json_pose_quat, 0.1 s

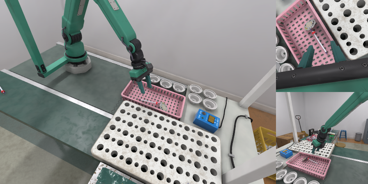R 521 -105 105, 45 -9 -89, -34 -94 -8, 45. Camera 628 -630 599, -19 69 -70, 92 38 12
{"arm": {"position": [0.521, -0.105, 0.105], "rotation": [0.004, 0.955, -0.175, 0.238], "gripper": 0.045}}

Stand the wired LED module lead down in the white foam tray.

{"arm": {"position": [0.555, -0.081, 0.061], "rotation": [0.001, 0.965, -0.141, 0.220]}}
